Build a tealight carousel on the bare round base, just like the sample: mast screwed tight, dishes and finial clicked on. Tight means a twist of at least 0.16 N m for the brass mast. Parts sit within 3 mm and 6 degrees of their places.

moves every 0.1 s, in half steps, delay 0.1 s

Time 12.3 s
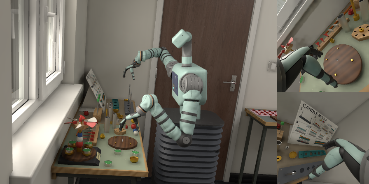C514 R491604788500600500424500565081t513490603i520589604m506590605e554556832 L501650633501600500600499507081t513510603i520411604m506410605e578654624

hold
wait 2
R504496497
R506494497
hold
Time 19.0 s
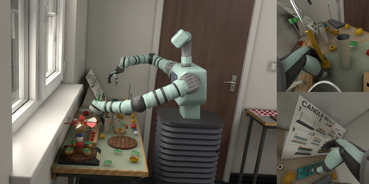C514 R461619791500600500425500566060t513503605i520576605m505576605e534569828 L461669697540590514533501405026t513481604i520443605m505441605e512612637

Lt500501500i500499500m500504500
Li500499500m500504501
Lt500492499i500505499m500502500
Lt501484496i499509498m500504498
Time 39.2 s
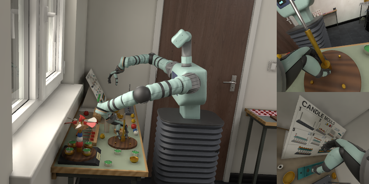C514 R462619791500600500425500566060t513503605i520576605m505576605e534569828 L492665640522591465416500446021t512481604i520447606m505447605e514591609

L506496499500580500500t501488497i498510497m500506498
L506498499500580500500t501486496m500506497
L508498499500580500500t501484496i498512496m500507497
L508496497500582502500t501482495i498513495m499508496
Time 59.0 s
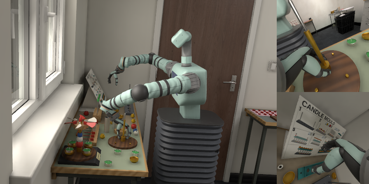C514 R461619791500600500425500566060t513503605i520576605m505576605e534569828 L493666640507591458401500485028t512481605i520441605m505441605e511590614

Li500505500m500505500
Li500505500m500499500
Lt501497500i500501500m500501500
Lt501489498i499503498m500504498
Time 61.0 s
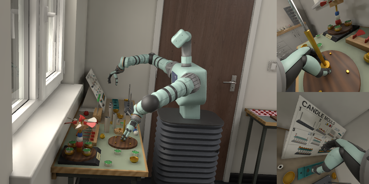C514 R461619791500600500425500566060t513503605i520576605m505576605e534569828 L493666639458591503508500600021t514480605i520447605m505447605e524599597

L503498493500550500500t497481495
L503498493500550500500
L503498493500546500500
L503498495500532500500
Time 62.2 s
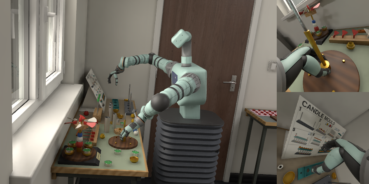C514 R461619791500600500425500566060t513503605i520576605m505576605e534569828 L493666639465591523555500583021t512479604i520447605m505446606e535593585

hold
Lt498487496i499508498m500508497
L503498495t499495499i500503499m500503499
Lt500501500i500499500m500499500
L503498495t500501500
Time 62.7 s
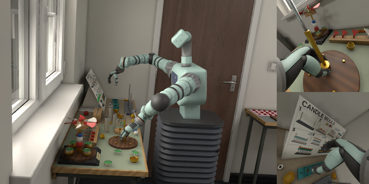C514 R461619791500600500425500566060t513503605i520576605m505576605e534569828 L493666639465591524555500583022t512481605i520447606m505445606e535593585

Lt500501500i499498500m500498500
Lt500502500i499498500m500497500
Lt500504500i500493500m500493500
Lt500507500i500491500m500492500
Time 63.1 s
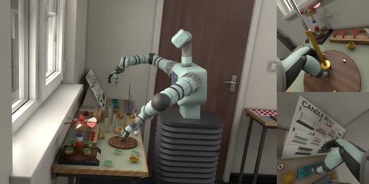C514 R462619791500600500425500566060t513503605i520576605m505576605e534569828 L493666639465591523555500584028t512483605i520444606m505442606e536593584

Lt500504500i500493500m500495500
Lt500501500
Lt500498500
hold
L502498500500496500500
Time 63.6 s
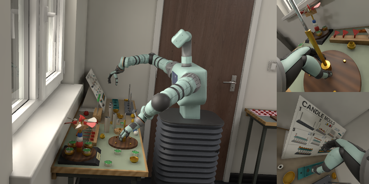C514 R461619791500600500425500566060t513503605i520576605m505576605e534569828 L493666638465591523555500584038t512486605i520436606m505436606e536593584

L502498502500478500500
L504498501500460500500
L505498503500446500500
L505498505498436500500
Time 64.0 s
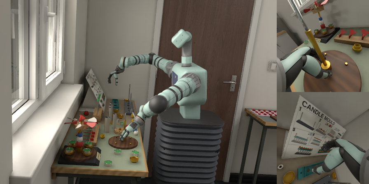C514 R462619791500600500425500566060t513503605i520576605m505576605e534569828 L493666638461591518541500591037t513486605i520436606m505436606e533596587

L505498505498432498500e449516559
L503498506500428500500
L501498506500418500500
L501496504498410498500
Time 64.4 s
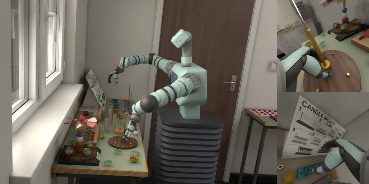C514 R461619791500600500425500566060t513503605i520576605m505576605e534569828 L494666639458591493482499598037t512486605i520436606m505436606e523600599

L501496504498408498500
L499496504500408500500
L499496504500408500500
L498496502500408500500
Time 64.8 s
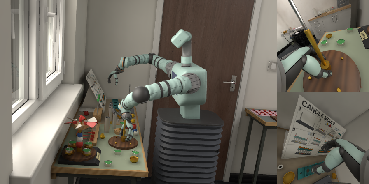C514 R461619791500600500425500566060t513503605i520576605m505576605e534569828 L494666639474591467422501563037t512486605i520436606m505436606e513593612

L496496503500408500500
L496496501500412500500t500496500i500504500m500504500
L498498498502432502500t500494500i500506500m500506500
L500498498502454502500i500506500m500506500
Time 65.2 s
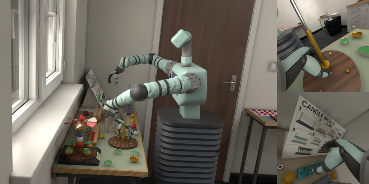C514 R461619791500600500425500566060t513503605i520576605m505576605e534569828 L493666640501590457400501500034t513484605i520438606m505438606e510590615

L502498498500476500500t500495500i500507500m500506500
Lt500500499i500507500m500506500
Lt501500500i500507500m500506500
Lt501498499i500503499m500502499
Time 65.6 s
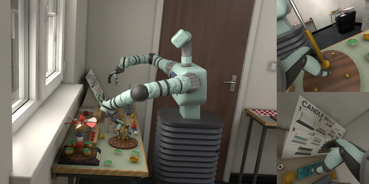C514 R461619791500600500425500566060t513503605i520576605m505576605e534569828 L493666640507590458401501484025t512481605i520445606m505444606e511590614

Lt501490498i500504498m500504497
L500498498t501482496i499506498m500507497
Lt502478494i499509497m500509496
L502496500500504500500
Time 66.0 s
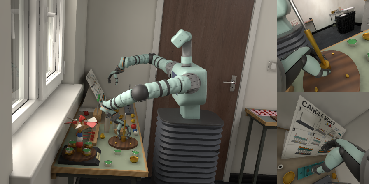C514 R461619791500600500425500566060t513503605i520576605m505576605e534569828 L493666640507590458401501485022t512480604i520446606m505445606e511591614

L504496499500518500500i498511497m500510496
L506496499500538502500
L508496497500562502500m499510496
L508498497500580500500
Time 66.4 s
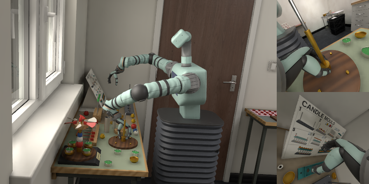C514 R461619791500600500425500566060t513503605i520576605m505576605e534569828 L493666640497591458400500506021t513480604i520446606m506445605e511590615

L507498495500588498500e505512495
L507498495500588498500e512516484
L507498493500588500500
L507498493500590500500
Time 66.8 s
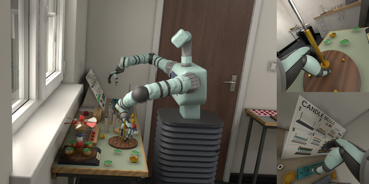C514 R461619792500600500425500566060t513503605i520576605m505576605e534569828 L494666639475591466420501561021t513480605i520447606m505446605e512592613

L505498493500588500500
L505498493500582500500
L505498493500570500500e538518449
L503498493500560500500t499480494m500508497
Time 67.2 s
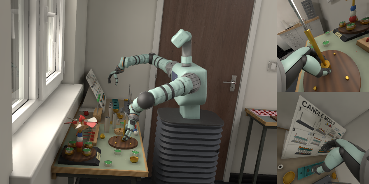C514 R461619791500600500425500566060t513503605i520576605m505576605e534569828 L494666639459591489476501597021t514480605i520447606m505446605e519597603

L503496495500552500500
L503496495502550500500
L503498493502556500500
L501498494500558500500
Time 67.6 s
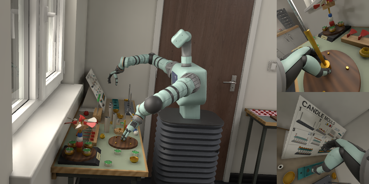C514 R461619791500600500425500566060t513503605i520576605m505576605e534569828 L493666639459591507518500598021t513480605i520447606m505446605e528599593

L501498496500548500500
L503498495500536500500
L503498495502520500500
hold
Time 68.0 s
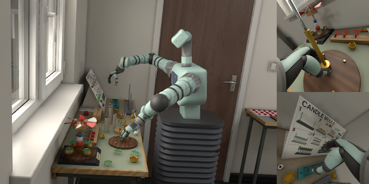C514 R461619791500600500425500566060t513503605i520576605m505576605e534569828 L493666639464591521552501585021t513480605i520446606m505446605e535594585

hold
Lt499485496i499508498m500506498
Lt499495499i500503499m500502499
Lt500501500i500499500m500499500
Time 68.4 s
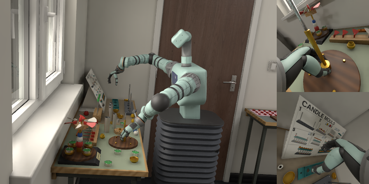C514 R461619791500600500425500566060t513503605i520576605m505576605e534569828 L493666639465591523555500583022t513480605i520446606m505446605e535593585

Lt500501500m500499500
Lt500502500i499498500m500499500
L502498498t500502500i499498500m500498500
Lt500505500i500493500m500494500
Lt499506500i500491500m500492500
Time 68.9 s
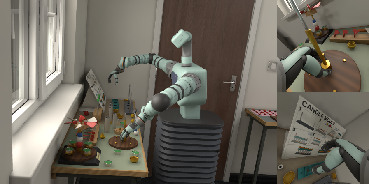C514 R462619791500600500425500566060t513503605i520576605m505576605e534569828 L494666639465591523555500584028t513483605i519443606m505443606e536593585

Lt499503500i500494500
Li500497499
Lt500499500i500500499
hold
hold
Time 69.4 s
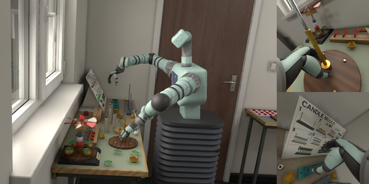C514 R462619791500600500425500566060t513503605i520576605m505576605e534569828 L493666638465591523555500584038t513486605i520436605m505436606e536593585

hold
L502498500500496500500
L502498502500480500500
L502496502500460500500
L505496503500446500500
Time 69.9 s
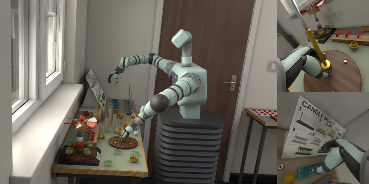C514 R462619791500600500425500566060t513503605i520576605m505576605e534569828 L493666638463591519545499589038t513486605i520436605m505436606e534594586

L505498505498436500500
L503498506498432500500e448516557
L501498506500430500500
L501498506500420500500
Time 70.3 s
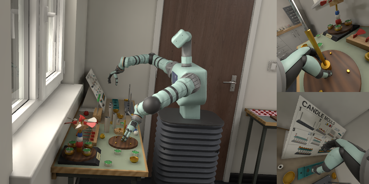C514 R461619791500600500425500566060t513503605i520576605m505576605e534569828 L494666639458591499497500600038t513486605i520436605m505436606e526601596

L501496506498410500500
L501496504498408500500
L501496504500408500500
L499496504502408500500
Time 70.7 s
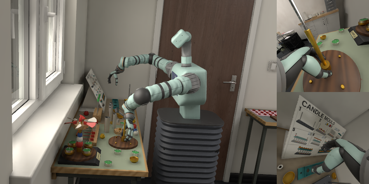C514 R461619791500600500425500566060t513503605i520576605m505576605e534569828 L494666639465590475443500582038t513486605i520436605m505436606e514594609

L496496503502410500500
L496496501500410500500
L496498501500414500500t500497500i500502500m500504500
L498498500502432500500t500494500i500505500m500506500
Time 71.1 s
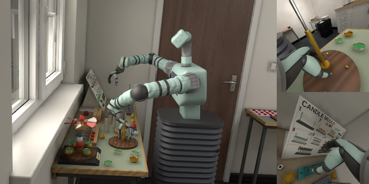C514 R461619791500600500425500566060t513503605i520576605m505576605e534569828 L494666640493590458401500516038t513486605i520436605m505436606e511590615

L500496498502454500500
L502496498500476500500t500495500i500505500m500506500
L502498498t500495500i500505500m500506500
Lt500500499i500505500m500506499
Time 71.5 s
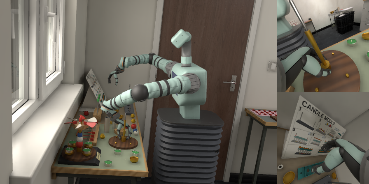C514 R461619791500600500425500566060t513503605i520576605m505576605e534569828 L493666640506591458401500486027t513481605i520441605m505442606e511590614

Li500505500m500501499
Lt500497499i501500500m500502499
Lt501489498i500502499m500505498
Lt501482496i499505498m500508497
L502498500500504500500t502481496i499507498m500509497
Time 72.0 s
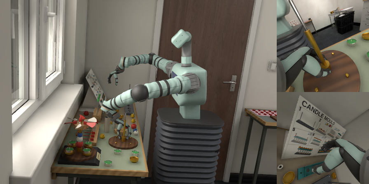C514 R461619791500600500425500566060t513503605i520576605m505576605e534569828 L493666640506591458401500486023t513480604i520445605m505444605e511590614

L504498499500520500500
L506496497500538502500t501483496
L508496497500560502500
L510498496500578500500
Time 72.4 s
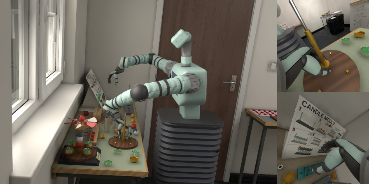C514 R461619791500600500425500566060t513503605i520576605m505576605e534569828 L493666640499591458400500502022t513479605i520445605m505445605e511590614

L509498494500588500500t501481494i499507498m500509497
L507498493500590500500t501480494i499508498e512516484
L507498493500590500500e518522475
L507498491500588500500e525524464
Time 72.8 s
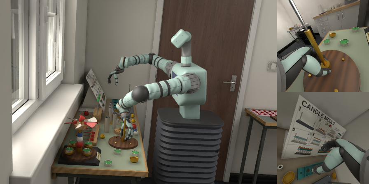C514 R461619792500600500425500566060t513503605i520576605m505576605e534569828 L494666640471591469427500568021t513479605i520445605m506445605e512592613

L505498491500586500500e533528454
L503498491500582500500e544534446
L503498491498570500500e550536445
L503498493498560500500
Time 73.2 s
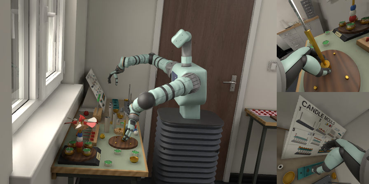C514 R461619791500600500425500566060t513503605i520576605m505576605e534569828 L494666639459591490476499597021t513479605i521446605m506445605e519597603

L501498494500554500500
L501498494500552502500
L501498494500554502500
L501498494500556500500
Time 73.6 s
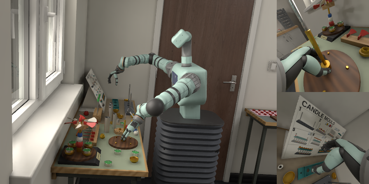C514 R462619791500600500425500566060t513503605i520576605m505576605e534569828 L494666639459591508519500598021t513479605i521445605m506445605e530602592

L499498494500548500500
L501498496500536500500
L501498496500520500500
hold
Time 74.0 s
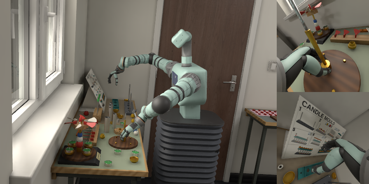C514 R462619791500600500425500566060t513503605i520576605m505576605e534569828 L494666639464591522553500585021t514479605i521445605m506445605e537596585

hold
Lt500485496i498506498m499507498
Lt500495499i499502499m500502499
Lt500501500i500499500m500499500
Lt500501500i501499500
Lt500501500i500498500m500498500
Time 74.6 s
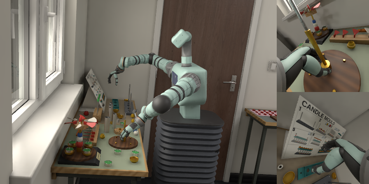C514 R461619791500600500425500566060t513503605i520576605m505576605e534569828 L494666639465591523555500584024t514481605i520445605m505445606e537595584

Lt500501500i500497500m500497500
Lt499504500i500494500m500493500
Lt499506499i500493500m500493500
Lt499504499
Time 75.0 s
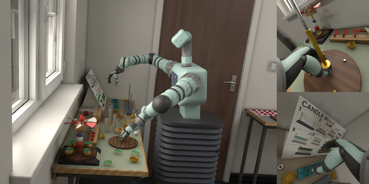C514 R461619791500600500425500566060t513503605i520576605m505576605e534569828 L494666638465591523555500584032t514484605i521440605m506440606e537595584

Lt499501500
hold
hold
L502496500502496500500
L502496502502480500500
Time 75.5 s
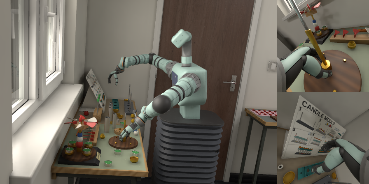C514 R462619791500600500425500566060t513503605i520576605m505576605e534569828 L494666638465591523554500584038t513486605i521436605m506436606e537595584

L502498502500460500500
L503498504500446500500
L503498506500438500500
L503498506498436500500
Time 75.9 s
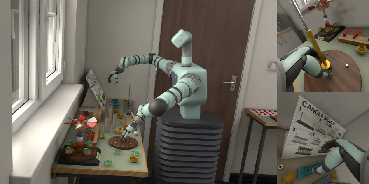C514 R461619791500600500425500566060t513503605i520576605m505576605e534569828 L494666638459591511524499597038t513486605i521436605m506436606e533601589

L501498506498434500500e435482561
L501498506500422500500e422450571
L501496504500412500500
L499494504500408500500
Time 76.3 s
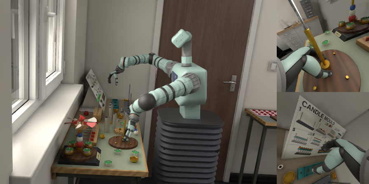C514 R461619791500600500425500566060t513503605i520576605m505576605e534569828 L494666639460591488469499595038t513486605i521436605m506436606e520599602

L499494504500408498500
L499496504500408498500
L498498502502410500500
L498498500502410500500
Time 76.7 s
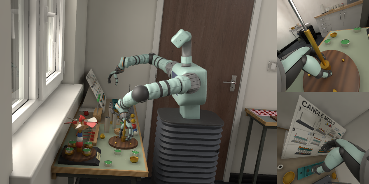C514 R461619791500600500425500566060t513503605i520576605m505576605e534569828 L494666640478591464414500552038t513486605i521436605m506436606e512592613

L496496501500412500500t500496500i499503500m500504500
L498496500500430500500t500493500i499505500m500506500
L500498498502454500500i500505500
L502498498502478500500t500494500i500505500m500506500
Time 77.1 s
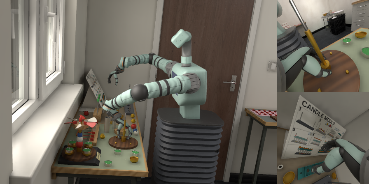C514 R461619791500600500425500566060t513503605i520576605m505576605e534569828 L493666640502591458400500495030t513482605i520439605m506440606e511590615

Lt500494500i500505500m500506500
L502498500500500500500t500499499i500505500m500506499
Lt500500499i500505500m500501499
Lt500494499i500501500m500503499
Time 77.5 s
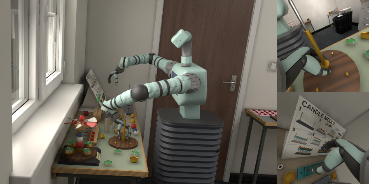C514 R462619791500600500425500566060t513503605i520576605m505576605e534569828 L493666640505591458401500489024t513480605i520444606m506444606e511590614

Lt501485497i499504499m499506498
Lt501479494i499507497m499510496
L502498498500504500500t501478493i499509497m499511496
L504498499500518502500
L506496499500538502500m500511496
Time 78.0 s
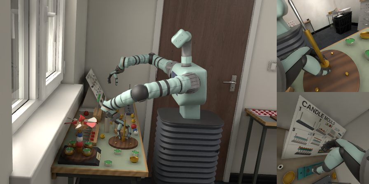C514 R461619791500600500425500566060t513503605i520576605m505576605e534569828 L493666640505591458401500489021t513478605i520445605m505444606e511591614

L508496497500562500500
L508498497500578500500
L507498495500586500500e507514491
L509498494500588500500
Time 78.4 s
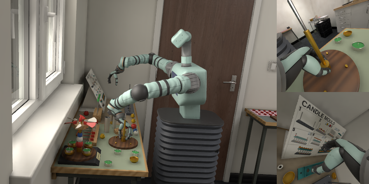C514 R461619791500600500425500566060t513503605i520576605m505576605e534569828 L493666640486591461406500533021t513478605i520445605m505444605e511590614

L507498493500590500500
L507498491500588500500
L505498491500582502500
L505498491500576502500e544536446
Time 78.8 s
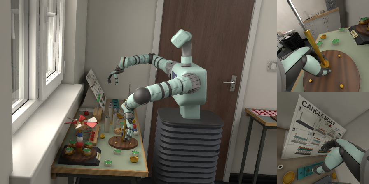C514 R461619791500600500425500566060t513503605i520576605m505576605e534569828 L494666639464591479448499586021t513479605i520445605m505445605e515594608

L503498493498564500500e547536450
L503498493498550500500
L503498493500542500500
L501498494500542500500
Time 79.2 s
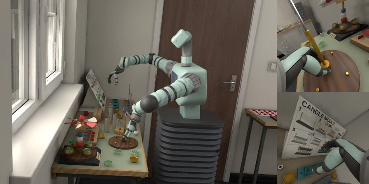C514 R461619791500600500425500566060t513503605i520576605m505576605e534569828 L494666639458591499496500600021t514479605i520445605m505445605e524601598

L501498492500548502500
L501498492500552502500
L501498494500550500500
L499498494500544500500
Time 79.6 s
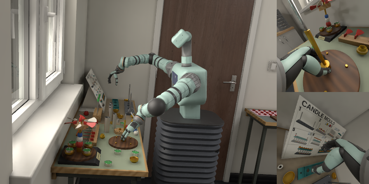C514 R462619791500600500425500566060t513503605i520576605m505576605e534569828 L493666639460591514531500595021t514479605i520445605m505445605e533600589

L499498494500530502500
L501496496500518502500
L501496496500510500500t499479493
hold
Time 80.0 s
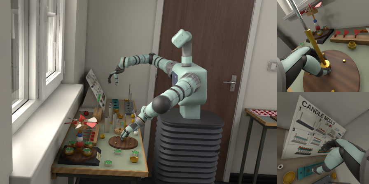C514 R462619791500600500425500566060t513503605i520576605m505576605e534569828 L493666639464590523554500584021t514478605i520445605m505445605e537595584

hold
Lt499484495i499506498m500507497
Lt500495499i500502499m500503499
Lt500501500i500499500m500499500
Lt500501500i500499500m500499500
L502498498t500501500i500498500m500498500
